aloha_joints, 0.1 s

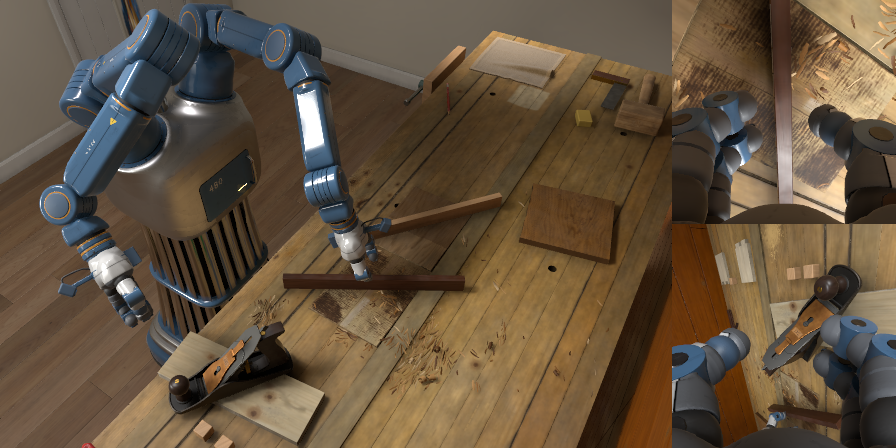R joints -20 58 -89 131 -54 -68 -125, 419 -459 220, 73 -19 -66, -64 16 -75, 48, tips 0 -36 116, 15 34 117, -15 34 117. L joints -14 79 17 59 113 -50 5, 635 -60 82, 35 9 -93, 54 -84 12, 35, tips 0 29 116, 15 -28 118, -15 -28 118. Torso joints 312. Camera 1050 -720 1013, -41 56 -72, 83 56 -4
[-0.238, 1.374, 0.295, 1.033, 1.965, -0.877, 0.082, 0.30, 0.000, 0.029, 0.116, 0.015, -0.028, 0.118, -0.015, -0.028, 0.118, -0.346, 1.008, -1.552, 2.279, -0.937, -1.185, -2.183, 0.42, 0.000, -0.036, 0.116, 0.015, 0.034, 0.117, -0.015, 0.034, 0.117, 0.312]

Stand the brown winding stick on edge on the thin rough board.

[-0.249, 1.247, 0.284, 1.183, 1.984, -0.878, 0.125, 0.31, 0.000, 0.030, 0.115, 0.015, -0.028, 0.118, -0.015, -0.028, 0.118, -0.350, 1.006, -1.556, 2.281, -0.940, -1.184, -2.181, 0.42, 0.000, -0.036, 0.115, 0.015, 0.035, 0.117, -0.015, 0.034, 0.117, 0.311]
